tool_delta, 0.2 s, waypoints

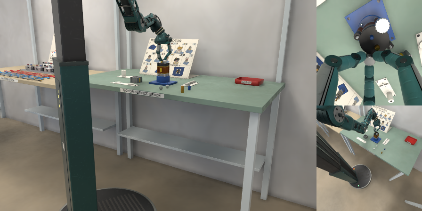R 25 164 1709, -1 100 0, -100 -1 -2, 16, tips 0 -15 152, 14 8 152, -15 9 151. Base. Camera 1166, 0 26 96, 100 0 0

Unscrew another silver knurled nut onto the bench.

R501500500500500441485t500511495i486492491m514492493 B500500500
